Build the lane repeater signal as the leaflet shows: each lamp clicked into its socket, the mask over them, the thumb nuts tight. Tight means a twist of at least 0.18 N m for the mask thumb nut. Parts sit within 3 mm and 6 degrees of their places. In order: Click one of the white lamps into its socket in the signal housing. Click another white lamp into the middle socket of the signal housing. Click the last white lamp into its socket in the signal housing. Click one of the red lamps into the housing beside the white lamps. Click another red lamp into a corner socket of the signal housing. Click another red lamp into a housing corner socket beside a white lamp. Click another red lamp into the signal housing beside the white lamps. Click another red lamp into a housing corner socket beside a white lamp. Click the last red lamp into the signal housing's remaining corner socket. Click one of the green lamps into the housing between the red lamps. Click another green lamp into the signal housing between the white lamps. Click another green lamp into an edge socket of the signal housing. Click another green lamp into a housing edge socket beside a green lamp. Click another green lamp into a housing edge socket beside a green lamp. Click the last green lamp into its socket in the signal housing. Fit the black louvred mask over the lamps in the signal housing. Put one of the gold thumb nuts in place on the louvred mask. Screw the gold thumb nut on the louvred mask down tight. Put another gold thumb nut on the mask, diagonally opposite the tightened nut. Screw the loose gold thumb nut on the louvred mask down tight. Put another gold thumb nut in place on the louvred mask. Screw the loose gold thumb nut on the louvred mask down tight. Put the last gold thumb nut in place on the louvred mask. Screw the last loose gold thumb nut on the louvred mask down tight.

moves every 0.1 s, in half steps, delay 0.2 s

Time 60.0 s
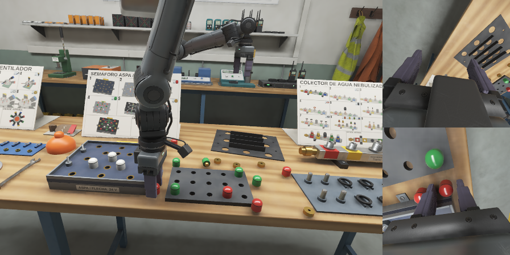C522 R477594367500600500486500401041e501453357 L563533515500600500530500405094e484508545

hold
hold
hold
hold
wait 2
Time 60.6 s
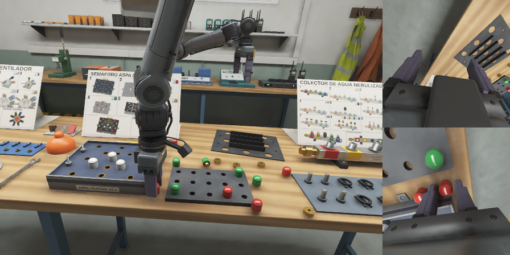C522 R477594367500600500486500401025e501453357 L563533515500600500530500405094e484508545

hold
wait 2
R500478500
R500450500
R496426505
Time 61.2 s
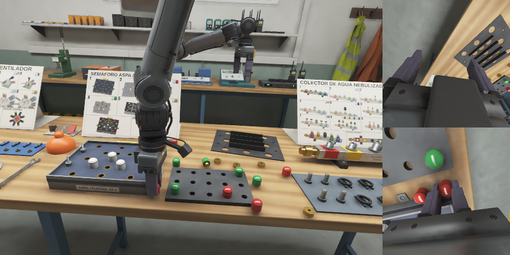C522 R477591368500600500486500401024e501451356 L563533515500600500530500405094e484508545

R488418518
R469434542500498500500
R452460566500494500500
R441480583502494501500
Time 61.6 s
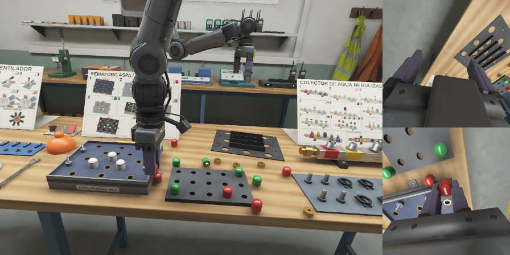C522 R474576372500600500487500401024e501438355 L563533515500600500530500405094e484508545

R439492585502494501500
R439500582500494500500
R439504582500494500500
R447510575501494498500e484584513
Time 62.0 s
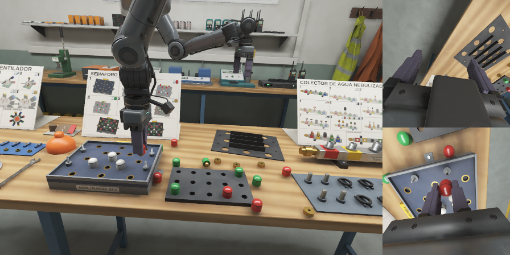C522 R459574392500600500492500400024e499447355 L563533515500600500530500405094e484508545

R453516565e483584517
R468526546500498500500e484570520
R477530528
R492520514
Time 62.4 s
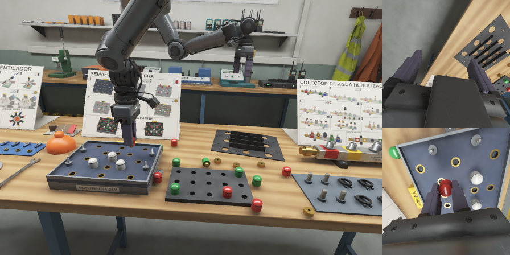C522 R451577404500600500495500400024e495464358 L563533515500600500530500405094e484508545

hold
hold
R501510498
R500520500
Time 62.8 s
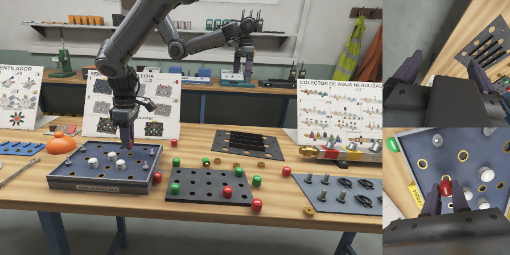C522 R450580406500600500495500400024e495468360 L563533515500600500530500405094e484508545

R502522501
R502520501498500499500
R501520498
R498518499
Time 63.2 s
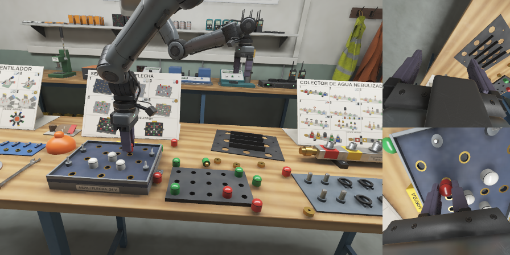C522 R450585406500600500495500400024e494470361 L563533515500600500530500405094e484508545

R500516500
R500516500
hold
hold
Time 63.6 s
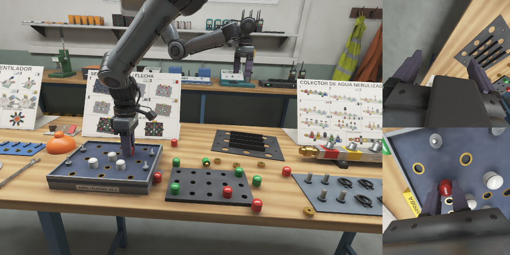C522 R450587406500600500495500400024e494472362 L563533515500600500530500405094e484508545

R500504500
R500498500
R500496500
hold
hold
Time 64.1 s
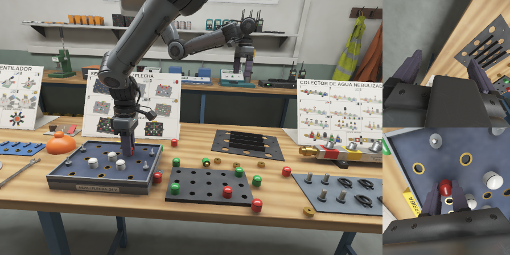C522 R450587406500600500495500400024e494472361 L563533515500600500530500405094e484508545

R500496500500500500515
R500496500500500500507
hold
hold
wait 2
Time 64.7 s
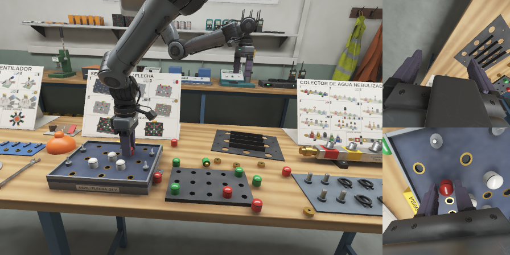C522 R450587406500600500495500400039e494472361 L563533515500600500530500405094e484508545

R500496500
R500476500
R502454501
R514448511500502500500
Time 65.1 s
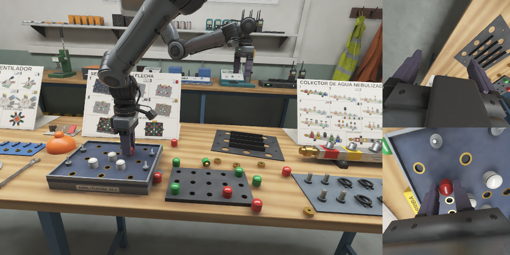C522 R450584406500600500495500400031e494470361 L563533515500600500530500405094e484508545

R528456525500506500510
R538472536501518498500
R540484537501530498500
R543492542500536500500
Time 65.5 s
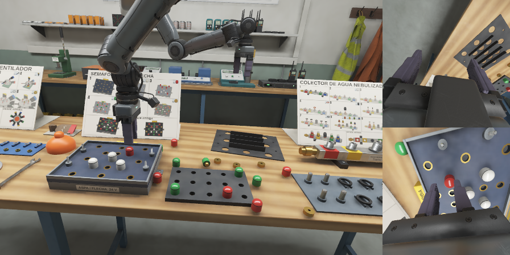C522 R454575410500600500491500400031e496465359 L563533515500600500530500405094e484508545

R550496546500538500500
R554498551500536500500
R555500552500536500500
R556502555502536501500
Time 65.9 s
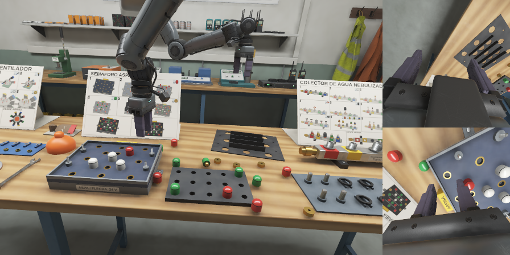C522 R464574419500600500464500407041e499465360 L563533515500600500530500405094e484508545

R554502554502536501500
R549504547500536500500
R543508542500536500500e525524520
R538514536499528502500
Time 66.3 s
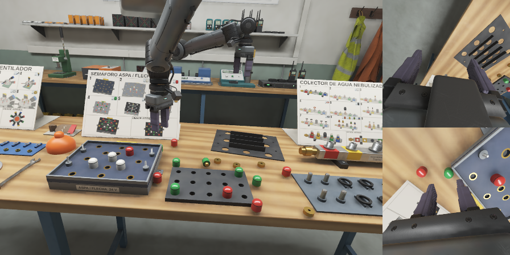C522 R476574431501600500440501420041e503468362 L563533515500600500530500405094e484508545

R535522530499520502500
R522536520
R511542512
R503528505
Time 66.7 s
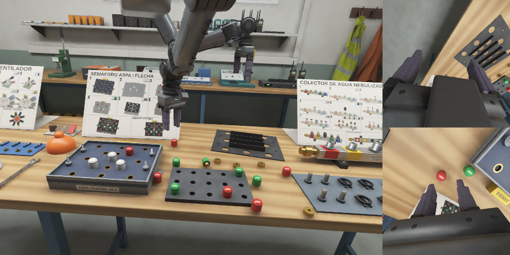C522 R485578439501600500426500432041e507475367 L563533515500600500530500405094e484508545

R502510501
hold
hold
R500508500
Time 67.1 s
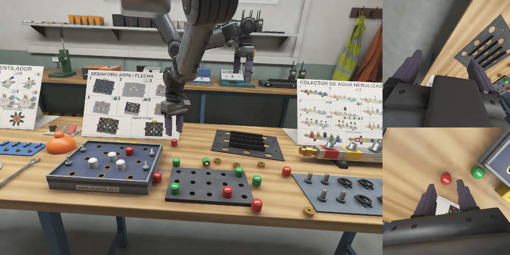C522 R486583440500600500426500432041e507478369 L563533515500600500530500405094e484508545

R501520498500502500500
R500536500
R500544500
R500540500
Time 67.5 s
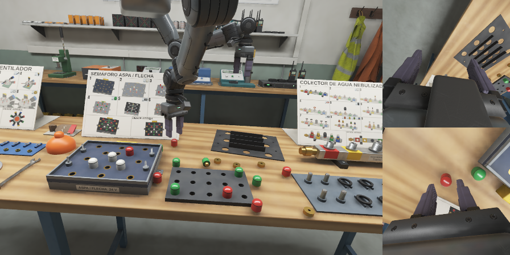C522 R486586440500600500426500433041e506480370 L563533515500600500530500405094e484508545

R500528500
R500516500
hold
hold
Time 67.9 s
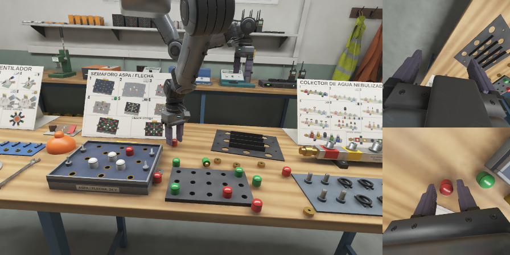C522 R486594440500600500426500433041e506483372 L563533515500600500530500405094e484508545

R498498499502500501460
hold
hold
hold
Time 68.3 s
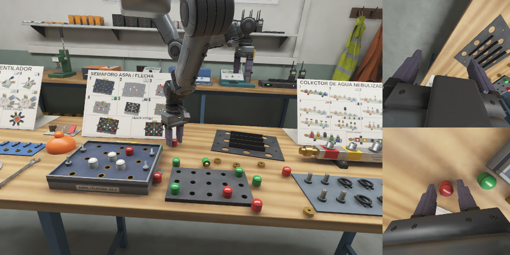C522 R486594440500600500426500433041e506483372 L563533515500600500530500405094e484508545

hold
hold
hold
hold
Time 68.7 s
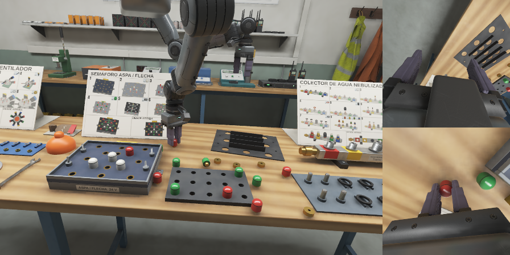C522 R486594440500600500426500433024e506483372 L563533515500600500530500405094e484508545

R500474500
R500446500
R496426492
R489420488
R478440480500508500500
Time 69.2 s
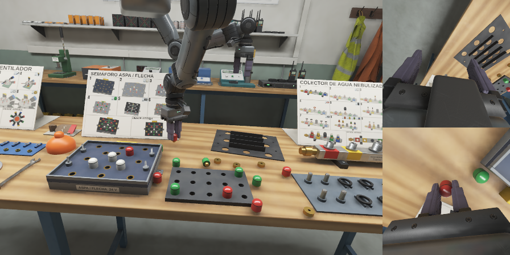C522 R485581439500600500426500433024e506477368 L563533515500600500530500405094e484508545

R470466473500518500500
R465482467500528500500
R462490464500534500500
R459496459501536498500
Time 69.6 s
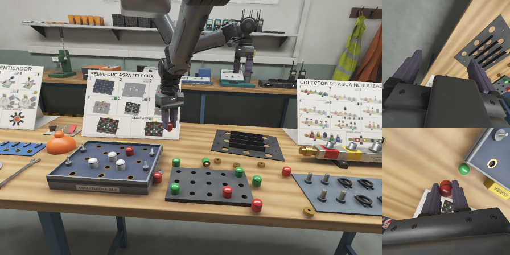C522 R478574432499600500416500446024e503468362 L563533515500600500530500405094e484508545

R456498456500536497500
R457502455498536499500
R460506460500536500500
R466508465500534500500
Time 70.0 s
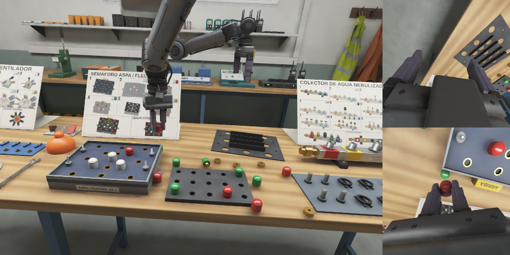C522 R469574424500600500405500468024e499465359 L563533515500600500530500405094e484508545

R468512469500528500500
R473524476500516500500
R478532482
R489522491
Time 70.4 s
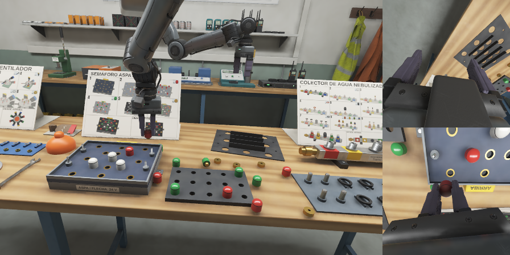C522 R462578417500600500401500488024e496465359 L563533515500600500530500405094e484508545

R497508497
hold
hold
hold
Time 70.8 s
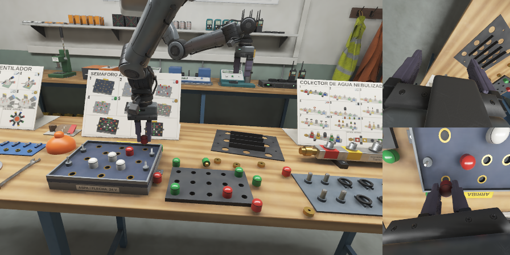C522 R461580416500600500401500488024e495467359 L563533515500600500530500405094e484508545

hold
R500508500
R501518498
R500522500
R500520500
R502518501e507514508
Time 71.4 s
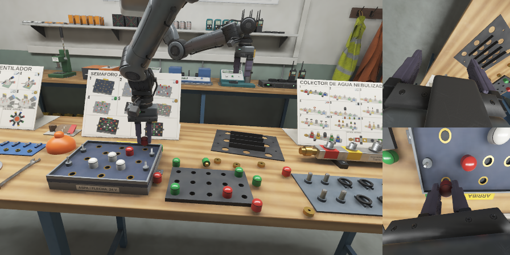C522 R461583416500600500401500488024e495468360 L563533515500600500530500405094e484508545

R502518501
R500518500
R498516499
R500512500
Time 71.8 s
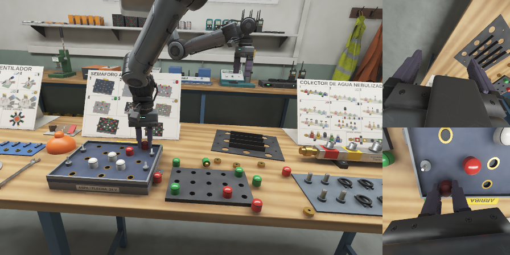C522 R461587416500600500401500488024e496471361 L563533515500600500530500405094e484508545

hold
R500504500
R500498500
R500496500
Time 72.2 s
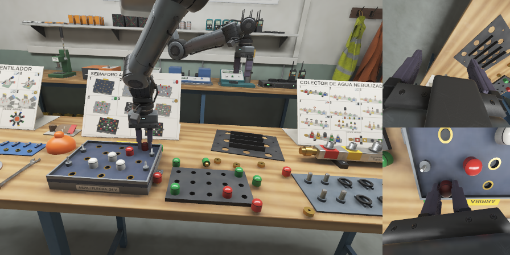C522 R461587416500600500401500488024e496471361 L563533515500600500530500405094e484508545

hold
hold
R500496500500500500515
R500496500500500500507
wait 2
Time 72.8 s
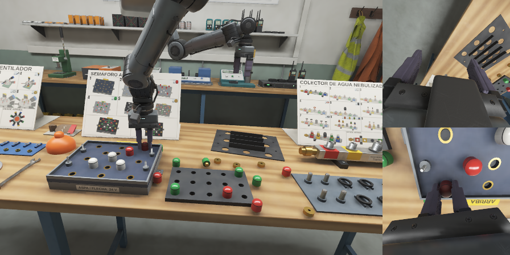C522 R461587416500600500401500488024e496471361 L563533515500600500530500405094e484508545

R498494499
R500478500
R505458497
R524448480
